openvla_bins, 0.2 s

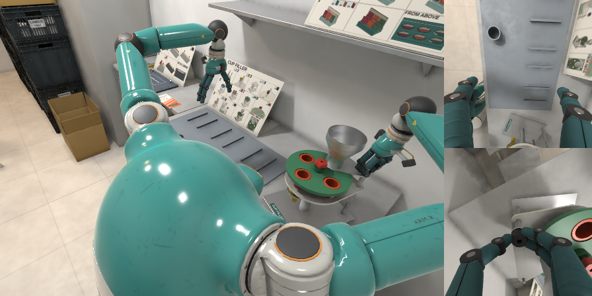R 462 70 777, -9 69 72, -94 17 -28, 15, tips 0 -17 145, 12 13 145, -12 17 146. L -26 -219 998, -5 79 62, 76 -37 53, 126, tips 0 75 145, 12 -74 147, -12 -74 147. Base. Camera 748, 4 -78 -62

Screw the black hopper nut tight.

128 128 128 128 129 129 1 128 118 136 128 135 132 128 137 133 128 128 128 128 128 128 255 128 128 128 128 128 128 128 128 128 128 128 128
